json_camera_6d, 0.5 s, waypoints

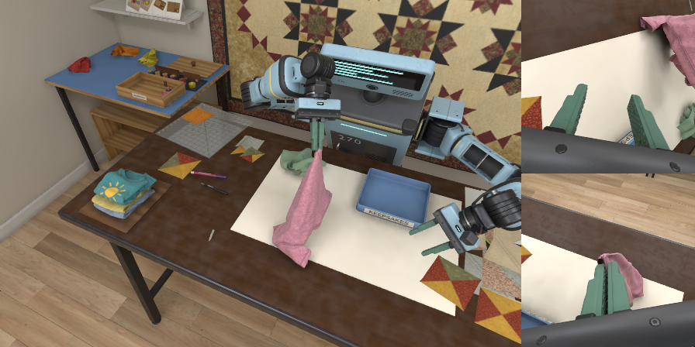R 148 -72 889, -1 100 -3, -99 -2 -14, 3. L 422 180 895, -62 48 62, -44 -86 23, 49. Base. Camera 900, -1 -74 -68
{"right": {"position": [0.148, -0.072, 0.889], "rotation": [0.140, -0.027, -0.990, -0.990, -0.018, -0.140], "gripper": 0.003}, "left": {"position": [0.422, 0.180, 0.895], "rotation": [-0.649, 0.130, -0.749, -0.444, -0.865, 0.235], "gripper": 0.049}, "base": [0.000, 0.000, 0.000]}

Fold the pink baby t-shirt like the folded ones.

{"right": {"position": [0.131, -0.107, 0.874], "rotation": [0.451, -0.071, -0.890, -0.891, -0.098, -0.443], "gripper": 0.006}, "left": {"position": [0.422, 0.180, 0.895], "rotation": [-0.649, 0.129, -0.749, -0.443, -0.865, 0.235], "gripper": 0.049}, "base": [0.000, 0.000, 0.000]}
